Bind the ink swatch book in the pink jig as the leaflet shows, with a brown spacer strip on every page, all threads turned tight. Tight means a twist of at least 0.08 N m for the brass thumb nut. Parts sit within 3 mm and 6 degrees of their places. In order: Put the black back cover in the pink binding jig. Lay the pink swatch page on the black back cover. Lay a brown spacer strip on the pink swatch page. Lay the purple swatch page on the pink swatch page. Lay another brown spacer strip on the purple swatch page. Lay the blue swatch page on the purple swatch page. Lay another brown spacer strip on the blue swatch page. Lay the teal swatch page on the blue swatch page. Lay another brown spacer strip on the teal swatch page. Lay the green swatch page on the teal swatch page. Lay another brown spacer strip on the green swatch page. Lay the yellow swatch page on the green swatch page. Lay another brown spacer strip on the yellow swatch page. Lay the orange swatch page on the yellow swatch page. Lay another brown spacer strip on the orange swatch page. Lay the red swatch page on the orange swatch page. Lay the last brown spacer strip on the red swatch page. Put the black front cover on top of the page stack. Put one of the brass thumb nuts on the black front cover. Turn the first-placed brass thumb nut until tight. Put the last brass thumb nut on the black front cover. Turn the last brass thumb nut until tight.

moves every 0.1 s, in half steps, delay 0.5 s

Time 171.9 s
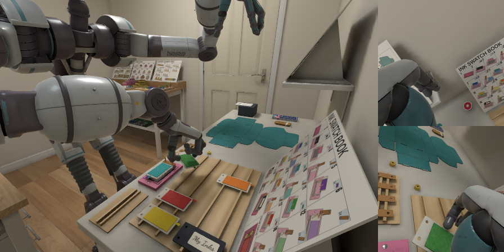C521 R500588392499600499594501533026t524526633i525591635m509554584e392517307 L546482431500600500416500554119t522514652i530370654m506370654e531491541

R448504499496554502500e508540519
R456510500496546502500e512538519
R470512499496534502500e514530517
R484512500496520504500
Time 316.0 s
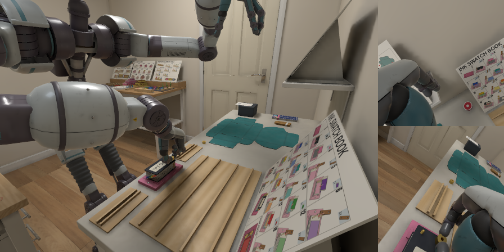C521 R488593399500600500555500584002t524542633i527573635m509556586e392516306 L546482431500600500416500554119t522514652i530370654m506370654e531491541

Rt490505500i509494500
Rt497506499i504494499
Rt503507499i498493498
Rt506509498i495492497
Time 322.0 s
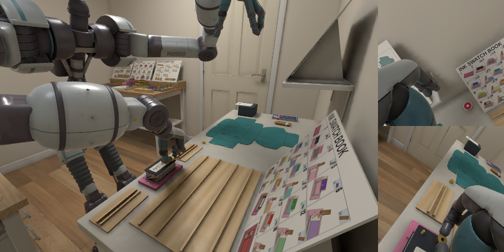C521 R488593399500600500555500584005t525540633i527575635m509556586e391516306 L546482431500600500416500554119t522514652i530370654m506370654e531491541

Rt502508499i499493498
Rt506509498i495491497
Rt507506499
Rt506504499i496495498
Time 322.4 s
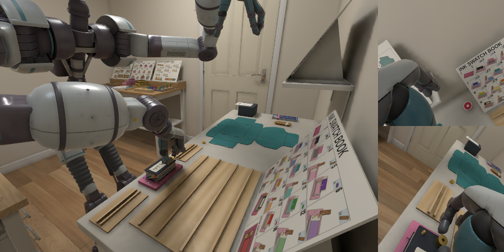C521 R488593399500600500555500584007t517539633i534577636m509556586e391516306 L546481431500600500416500554119t522514652i530370654m506370654e531491541

Rt506504498i496496497
Rt507504497i496496497
Rt507504497i495496497
Rt508504497i495496497
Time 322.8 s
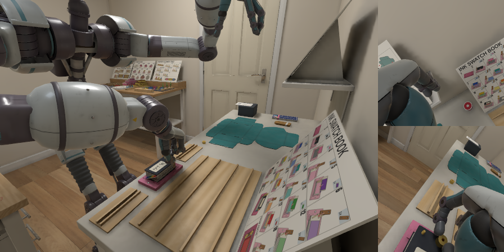C521 R488593399500600500555500584000t514546633i537569634m509556586e391516306 L546481431500600500416500554119t522514652i530370654m506370654e531491541

Rt508505497i495495497
Rt508506497
Rt507506497i498495497
Rt504499500i499501500
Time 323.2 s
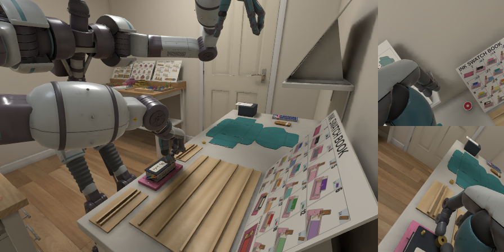C521 R488593399500600500555500584000t516545634i535571635m509556586e391516306 L546482431500600500416500554119t522514652i530370654m506370654e531491541

Rt502497500i499504500
Rt501496500i499505500
Rt499497499i501504499
Rt494499500i506501500
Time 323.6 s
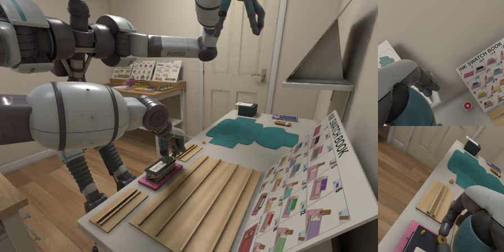C521 R488593399500600500555500584002t522542633i528572635m509556586e391516306 L546482431500600500416500554119t522514652i530370654m506370654e531491541

Rt489502500i510497500
Rt487505500i511495500
Rt492506500i507494500
Rt499507499i501494499
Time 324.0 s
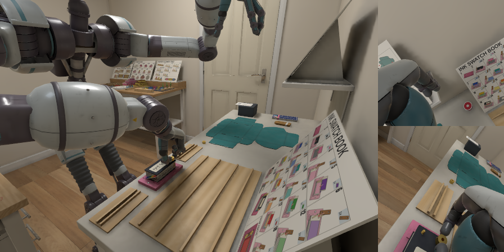C521 R488593399500600500555500584007t525539633i526576635m509556586e391516306 L546482431500600500416500554119t522514652i530370654m506370654e531491541

Rt505508499i496492498
Rt507508498i495492497
Rt506505499i496495498
Rt506504498
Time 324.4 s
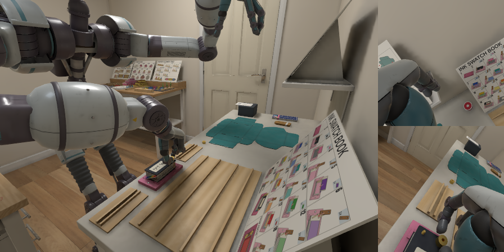C521 R488593399500600500555500584005t514540633i536575635m509556586e391516306 L546481431500600500416500554119t522514652i530370654m506370654e531491541

R500502500t507504498i496496497
Rt508504498i496496497
Rt508504498i495496497
Rt509504497i495496497
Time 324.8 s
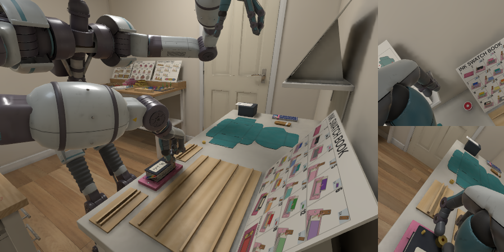C521 R488593399500600500555500584000t514546633i537569635m509556586e391516306 L546481431500600500416500554119t522514652i530370654m506370654e531491541

Rt509505497i496495497
Rt508506497
Rt506506497
Rt503498500i499502500
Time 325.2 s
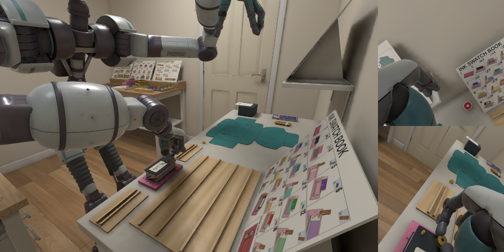C521 R488593399500600500555500584000t516545633i534571635m509556586e392516306 L546481431500600500416500554119t522514652i530370654m506370654e531491541

Rt502495500i499505500
Rt501496500
Rt496498500i503503500
Rt490501500i508499500
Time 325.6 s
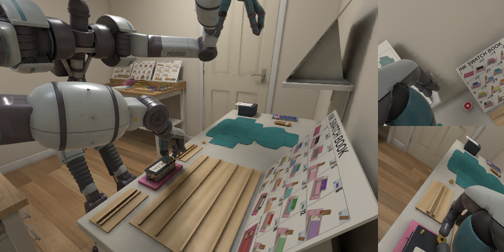C521 R489593399500600500555500584002t523542633i528573635m509556586e392516306 L547482431500600500416500554119t522514652i530370654m506370654e531491541

Rt487504500i511496500
Rt490506499i509494499
Rt496506499i503494499
Rt503508499i498493498
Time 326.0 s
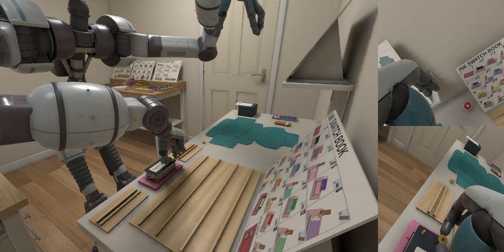C521 R488594399500600500555500584008t525538633i527577635m509556586e391516306 L546482431500600500416500554119t522514652i530370654m506370654e531491541

Rt506509499i495492498
Rt506506499
Rt506504499
Rt507504498i497495497
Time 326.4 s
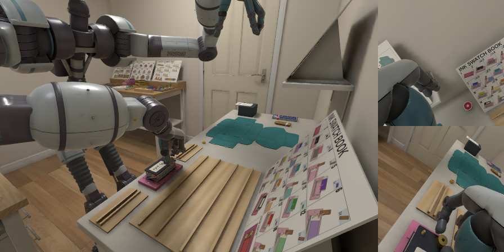C521 R488593399500600500555500584003t513541633i538574635m509556586e391516306 L546481431500600500416500554119t522514652i530370654m506370654e531491541

Rt508503498i496496497
Rt508504497i495496497
Rt509504497i495496497
Rt508505497i495495497
